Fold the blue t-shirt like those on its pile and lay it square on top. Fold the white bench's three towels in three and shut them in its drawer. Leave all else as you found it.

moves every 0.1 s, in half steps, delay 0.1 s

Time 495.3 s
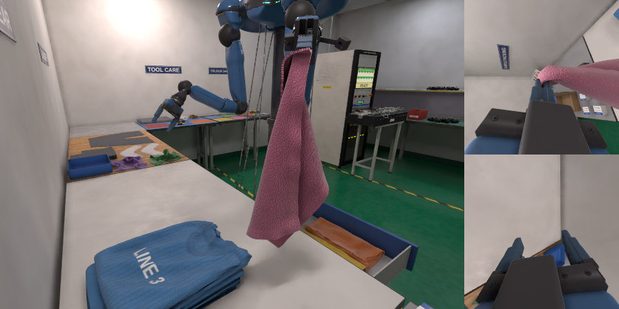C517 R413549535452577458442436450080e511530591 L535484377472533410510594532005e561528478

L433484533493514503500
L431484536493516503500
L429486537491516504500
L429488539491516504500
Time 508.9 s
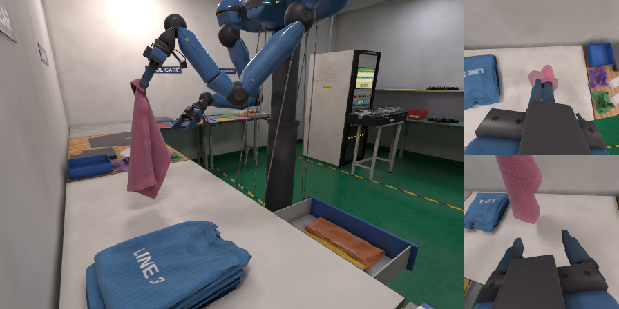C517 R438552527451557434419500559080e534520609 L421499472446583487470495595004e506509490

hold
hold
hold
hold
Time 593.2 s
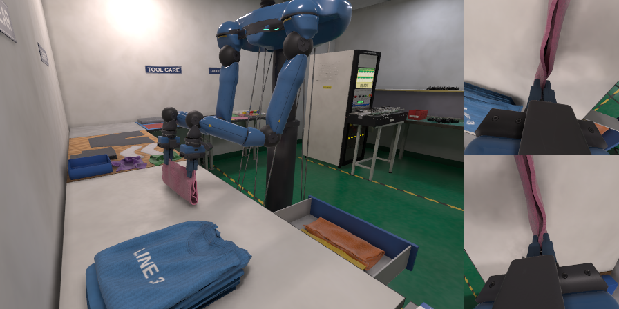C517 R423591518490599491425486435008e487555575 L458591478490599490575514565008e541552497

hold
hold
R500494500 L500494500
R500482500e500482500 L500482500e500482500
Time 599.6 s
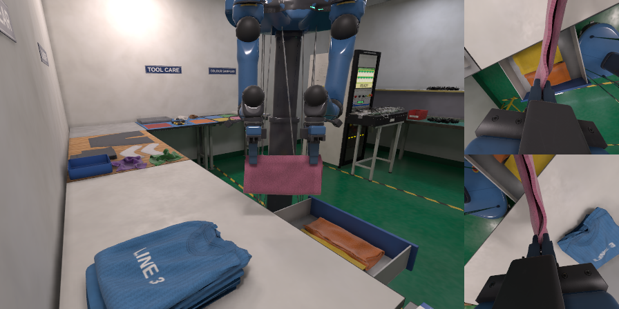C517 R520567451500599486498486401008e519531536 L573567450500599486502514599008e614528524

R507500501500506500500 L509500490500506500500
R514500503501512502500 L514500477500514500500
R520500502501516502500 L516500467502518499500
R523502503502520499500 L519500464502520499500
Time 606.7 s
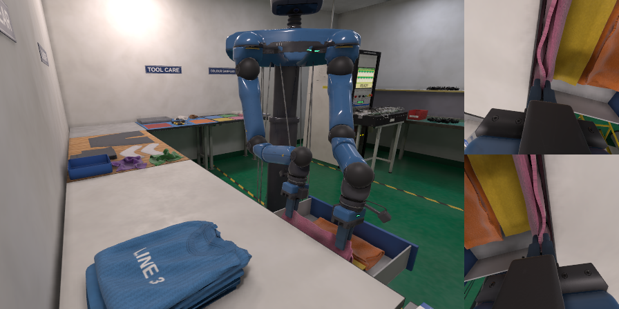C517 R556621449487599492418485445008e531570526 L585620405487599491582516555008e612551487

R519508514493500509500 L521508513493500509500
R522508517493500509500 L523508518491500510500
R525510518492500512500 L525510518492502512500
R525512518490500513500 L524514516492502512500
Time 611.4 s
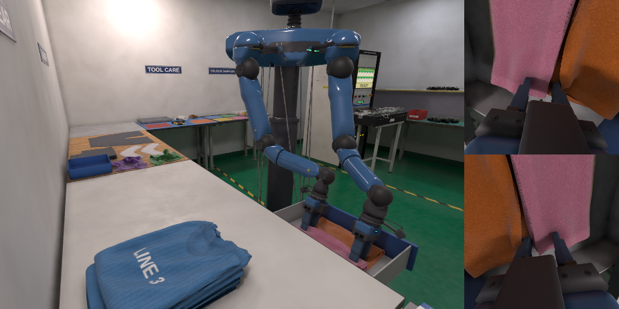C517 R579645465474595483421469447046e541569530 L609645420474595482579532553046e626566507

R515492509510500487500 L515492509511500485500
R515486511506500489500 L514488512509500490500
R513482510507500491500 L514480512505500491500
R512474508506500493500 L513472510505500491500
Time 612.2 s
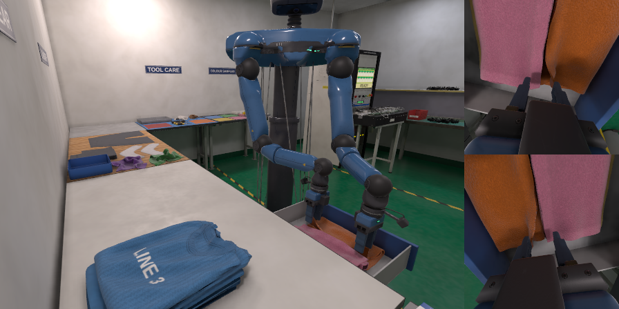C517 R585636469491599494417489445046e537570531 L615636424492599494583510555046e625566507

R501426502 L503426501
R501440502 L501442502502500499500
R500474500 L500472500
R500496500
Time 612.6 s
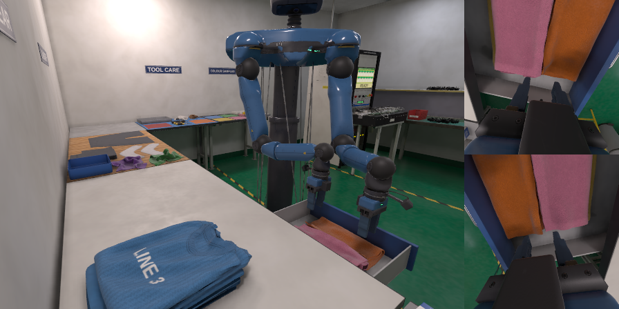C517 R586621469493600496417492444046e537570531 L615621425493600495583509555046e625566507

hold
hold
hold
hold
hold
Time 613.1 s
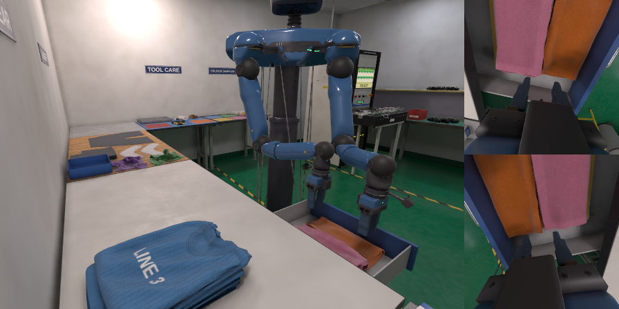C517 R586620469493600496417491445046e537570531 L615620424493600495583509555046e625566507

hold
R492484501498492501505 L506494508501488508504
R483468501494484502509 L512486519504476516507
R477464503493480503500 L516484523505474517500
R475466502495480504514 L515488526505474517503
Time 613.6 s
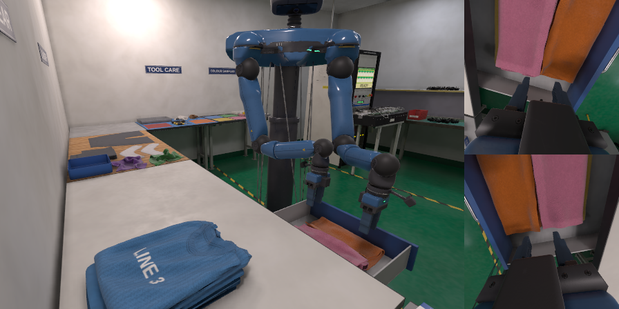C517 R584617469492599493421490440046e536571532 L617619426487599496577512563053e626566508

R474470500495480504500 L516490528505472517500
R470474500494480502503 L517492530506472519504
R467478499493482503500 L519494529506472519500
R467480499495484504504 L520496533505474517505
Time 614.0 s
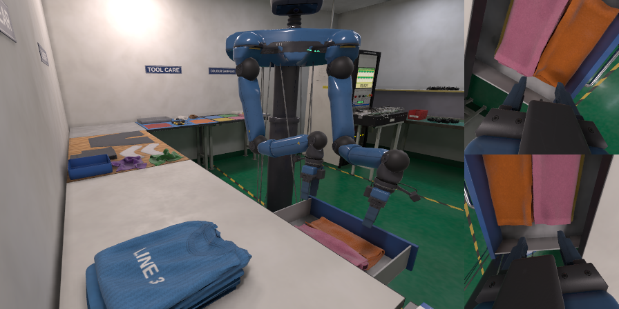C517 R578610469491599488432485429063e533572535 L620616432474597496560519578060e629569514

R465482500495482504500 L520498537505474517500
R462482499495482504503 L522500541505472517505
R460482498494484502500 L526502546505472517500
R457482496494482502504 L529502548505474517505
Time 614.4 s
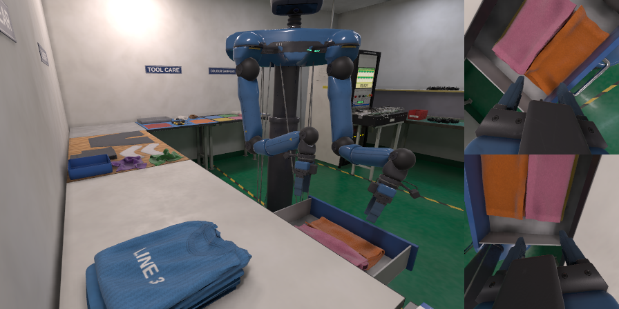C517 R570606469491598482442480421070e529573539 L625616440463592493539522589070e632571522

R455484497495482504500 L527502549505474517500
R454484498495484504503 L526504550505472517505
R450484495493484503500 L524504551505472517500
R448486496493482505503 L523504549505474517505
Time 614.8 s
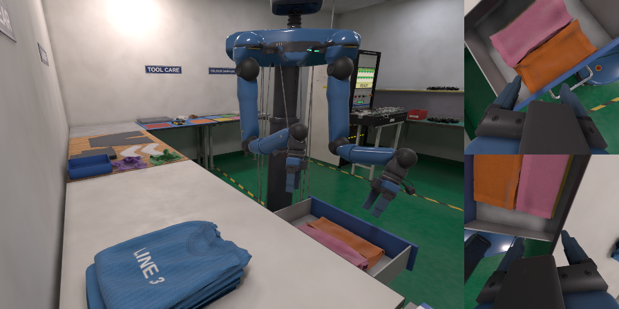C517 R560602469492597477454476414077e524574544 L631617451452587487515523596080e632573533

R448486496495482504500 L520508548507474517500
R447486492494482502504 L518512547507474517504
R443488494494482502500 L515518546505474517500
R441490495495484504503 L514522544505474517505
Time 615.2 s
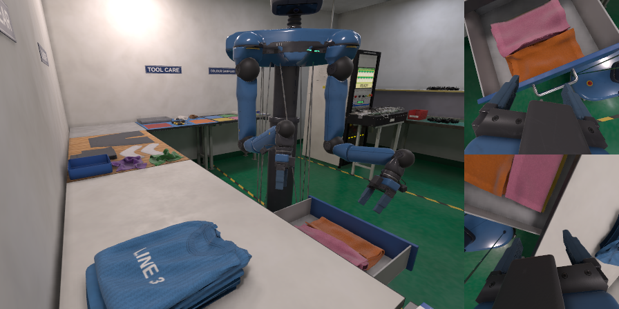C517 R548599467493596472467471410084e520574550 L636618462444581480492519598089e629574543

R439492493495484504500 L509524537505474517500
R436492492495482504504 L503526527505474517500
R436492492495482504500 L499530518504476516500
R433494491493484503503 L493532509504478514500
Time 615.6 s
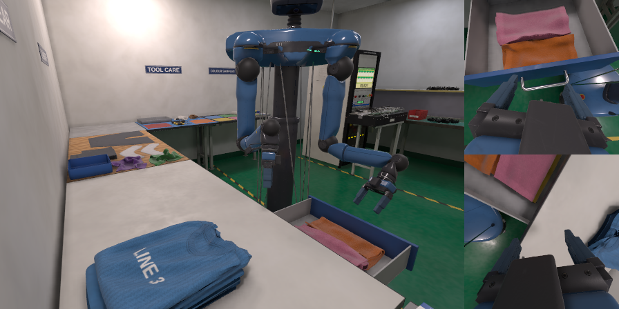C517 R534597466495595468481467407091e518574555 L638624470438573471470512595094e624574549

R431496492493484503500 L492534506505478513500
R434498493495484504500 L491536504505478513500
R459498496497490503500 L490532502504478514500
L490526498504480514500
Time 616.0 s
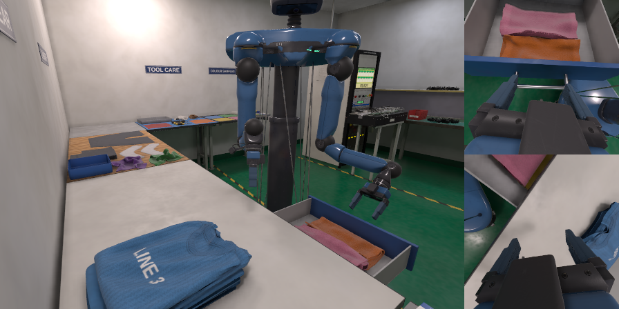C517 R519596465497593463493463407094e519574559 L637631472437568463453505588094e621574551

R500500500 L491520493503488507500
L488514492501496502500
L485510491
R500500500 L483506490
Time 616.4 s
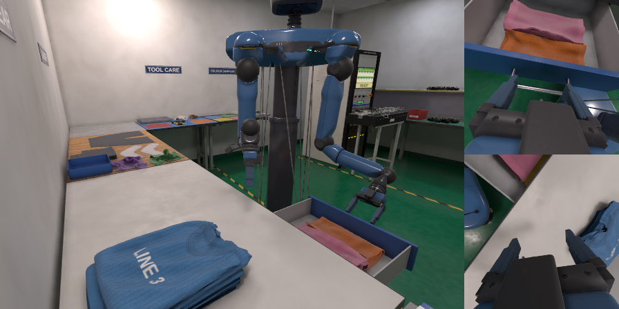C517 R518596464497593463495463407094e520574559 L634636471436564458444500583094e621574552

hold
L497500499
L500500500
hold
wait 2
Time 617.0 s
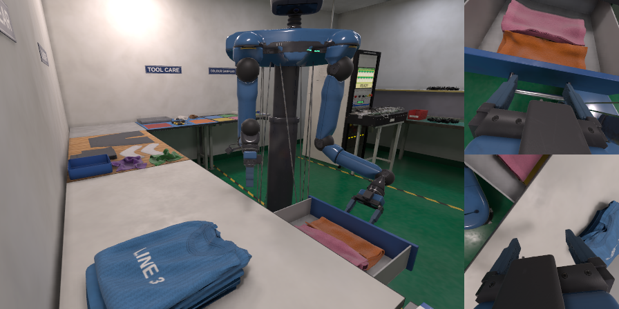C517 R518596464497593463495463407094e519574559 L632637469436564458445500583094e621574553

hold
R499500498
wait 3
L494500496
L488500492
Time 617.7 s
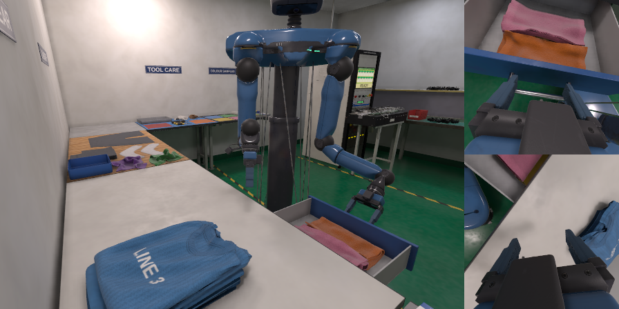C517 R518596464497593463495463407094e519574559 L632637469436564458445500583094e621574553

L485500489
L481498486
L476498484
L472500481
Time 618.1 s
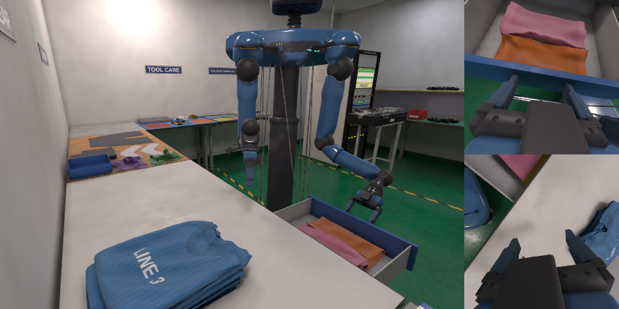C517 R518596464497593463495463407094e519574559 L629637467436565458445500583094e621574553

L464500476
L460500473
L457500470
L454500469
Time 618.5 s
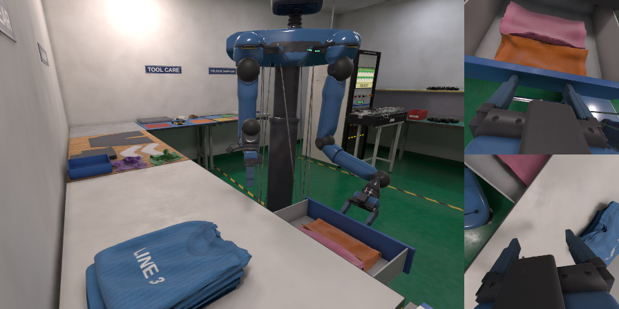C517 R518596464497593463495462407094e520574559 L623637463436565458445500583094e623574554

L454500469
L452500468
L448500465
L446500464
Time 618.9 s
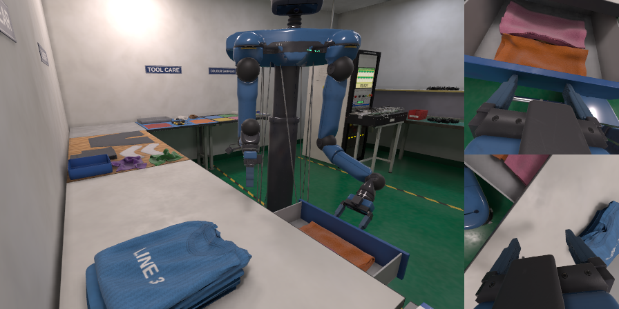C517 R518596464497593463495462407094e519574559 L613637457436565458445500583094e624574553

L445498463
L444498461
L442498460
L442498460
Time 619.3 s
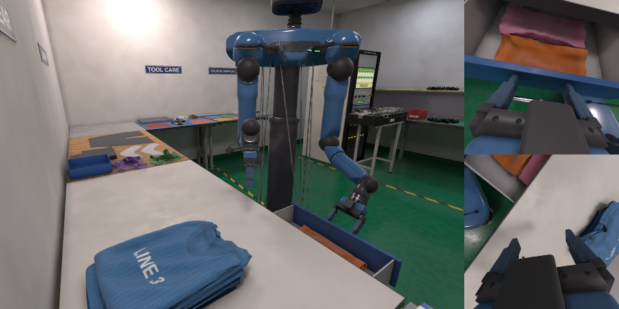C517 R518596464497593463495462407094e519574559 L602637450436565458445500583094e626574549

L444498461
L448498464
L450498465
L453498466
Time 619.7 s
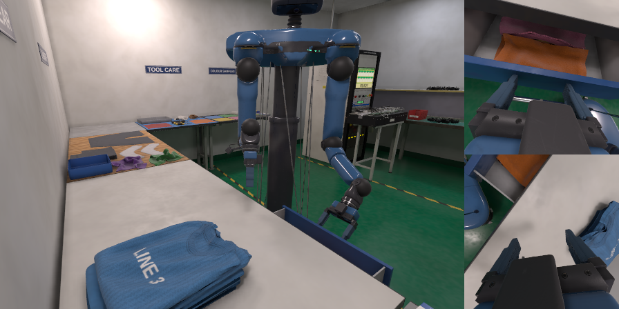C517 R518596464497593463495462407094e519574559 L591637442436565458445500583094e627574543

L454498468
L456498469
L459498470
L460498472
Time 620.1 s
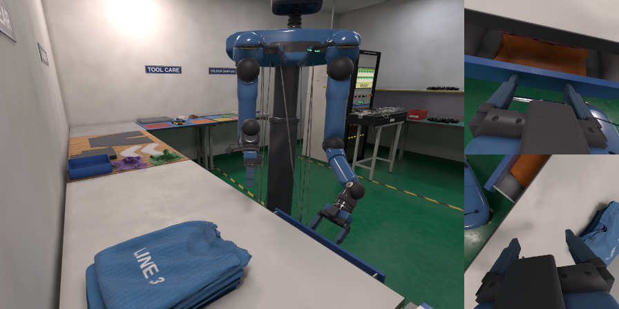C517 R518596464497593463495462407094e519574559 L582637436436565458445500583094e626574536

L462498473
L465498474
L468498477
L471498478
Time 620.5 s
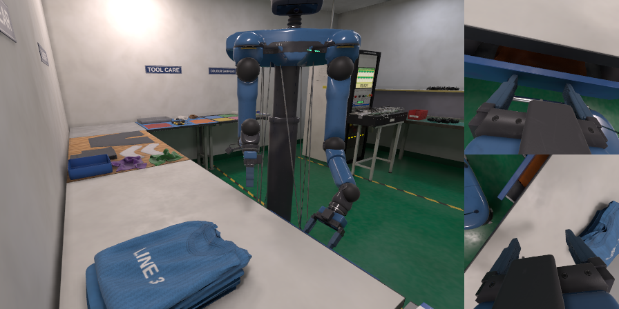C517 R518596464497593463495462407094e519574559 L574637431436565458445500583094e625573530

L474498480
L477498482
L478498483
L480498484
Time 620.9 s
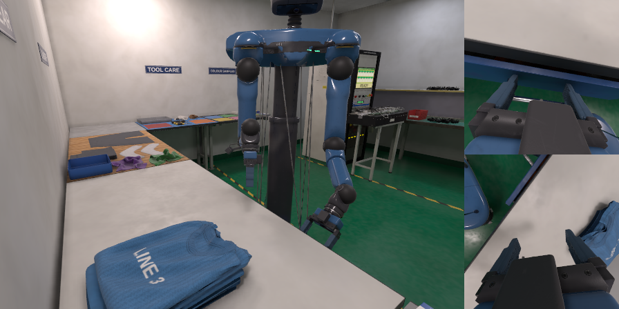C517 R518596464497593463495462407094e519574559 L570637428436565458445500583094e623572526

L483498485
L484498487
L486498487
L486498488
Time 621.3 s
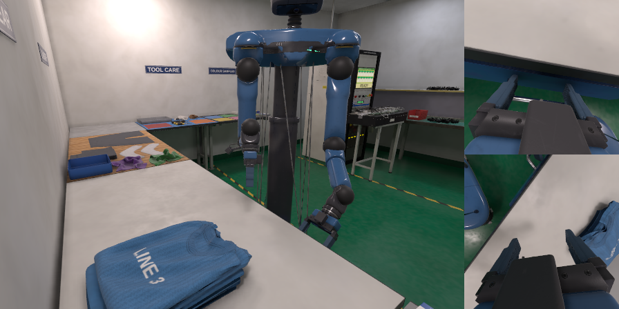C517 R518596464497593463495462407094e519574559 L567637427436565458445500583094e622572524

hold
hold
hold
L492498492
L490498491
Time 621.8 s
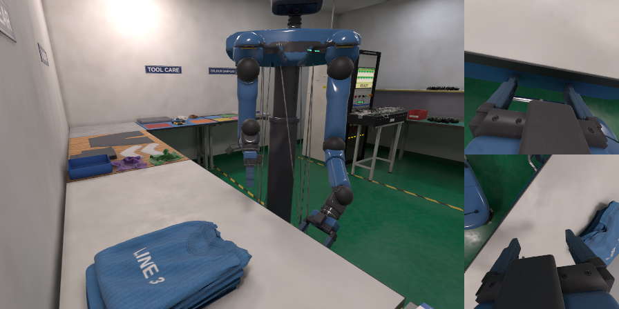C517 R518596464497593463495462407094e519574559 L566637426436565458445500583094e622571523

L489498489
L489498489
L489498489
L486498488
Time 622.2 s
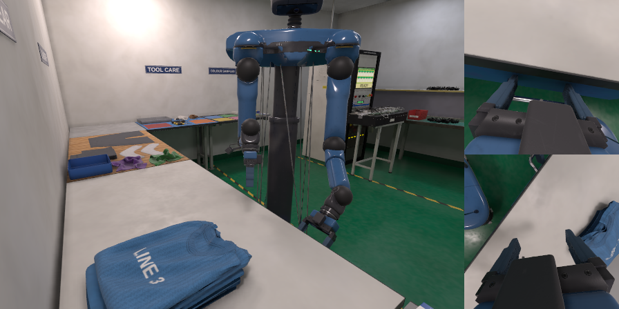C517 R518596464497593463495462407094e520574559 L565637425436565458445500583094e621571522

hold
hold
hold
L498492496
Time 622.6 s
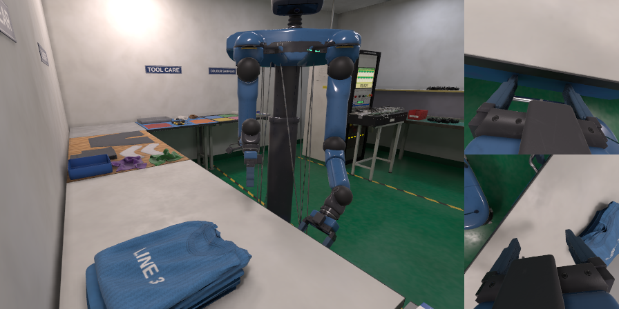C517 R518596464497593463495462407094e520574559 L565637425436565458445500583094e621571522

L510484504
L521480513
L528482521
L533480521
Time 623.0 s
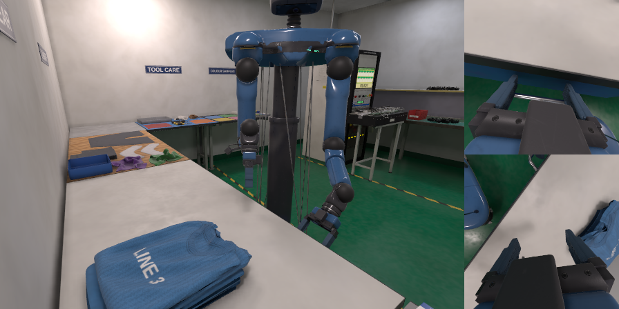C517 R517596464497593463495463407094e519574559 L568634427436565458445500583094e622572525

L533478521
L533478521503496497500
L533476521505492491500
L534474523507490491500
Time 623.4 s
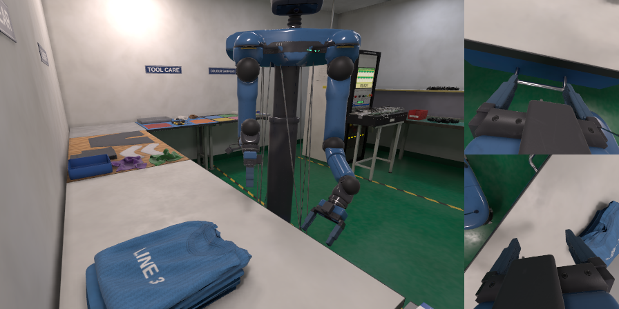C517 R518596464497593463495463407094e519574559 L576629432439566457443500582094e625573533

L534472523507490491500
L536472524507490491500
L538470523507490491500
L538468523507490491500
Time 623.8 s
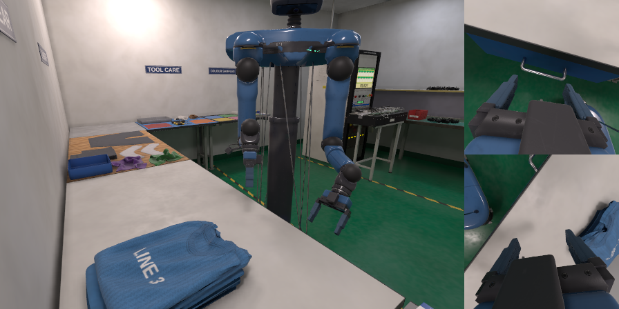C517 R518596464497593463495463407094e519574559 L584623437447573456437500577094e626574541

L539468525507490491500
L540466527506490489500
L541464526506490489500
L544462527507490491500
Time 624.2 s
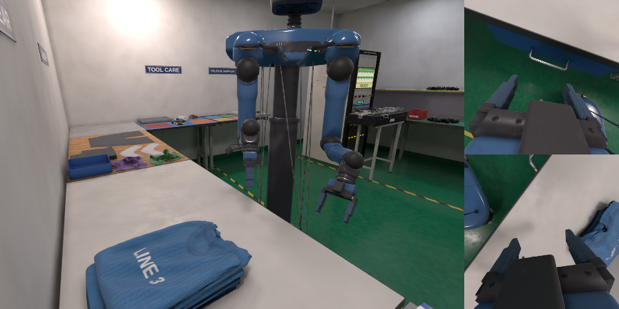C517 R518596464497593463495463407094e519574559 L593615443457579456431502572094e627574547

L544462527507490491500
L544460527507490491500
L544462527507490491500
L527476517504494494500
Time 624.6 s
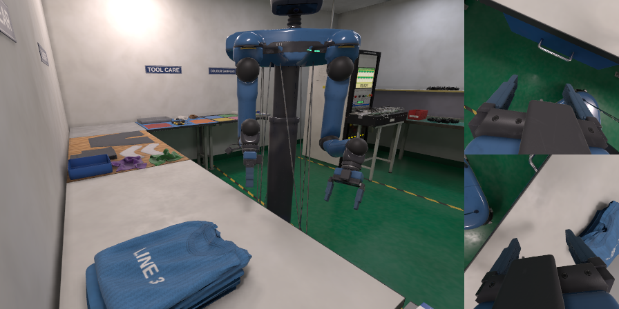C517 R518596464497593463495463407094e519574559 L603606449466584457425504566094e628574551

hold
hold
hold
hold
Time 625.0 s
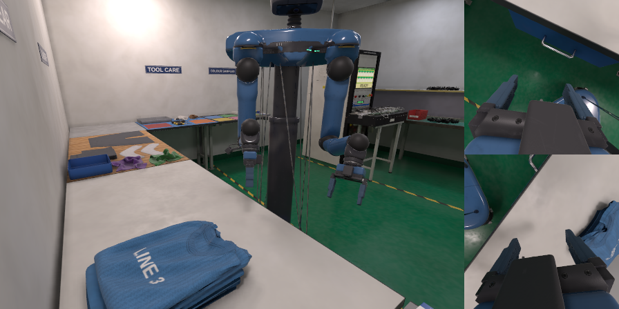C517 R518596464497593463495463407094e519574559 L605605450468585458424504565094e628574552

hold
hold
hold
hold
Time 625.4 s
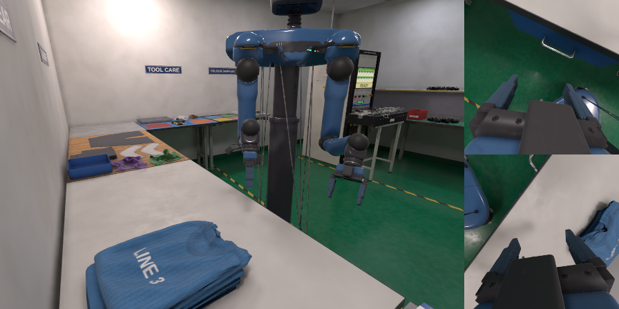C517 R518596464497593463495463407094e519574559 L605605450468585458424504565094e628574552

hold
hold
hold
hold
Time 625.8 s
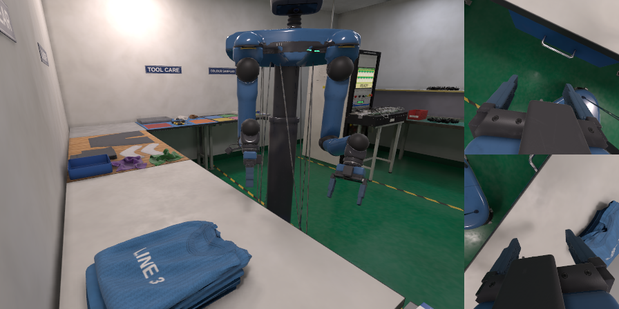C517 R518596464497593463495463407094e519574559 L605605450468585458424504565094e628574552

done
